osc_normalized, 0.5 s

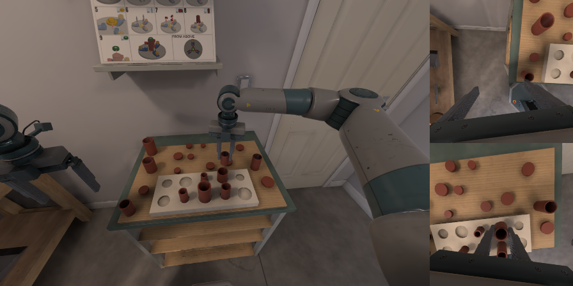R 573 -96 156, 1 0 -100, -26 -97 -1, 36. L 434 419 185, 1 0 -100, 19 -98 0, 128. Base. Camera 140 -7 595, 77 -8 -64, -10 -99 0

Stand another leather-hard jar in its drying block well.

[-0.145, -0.338, -0.344, 0.000, 0.000, 0.000, 0.47, 0.000, -0.002, 0.000, 0.000, 0.000, 0.000, -1.00, 0.000, 0.000, 0.000]
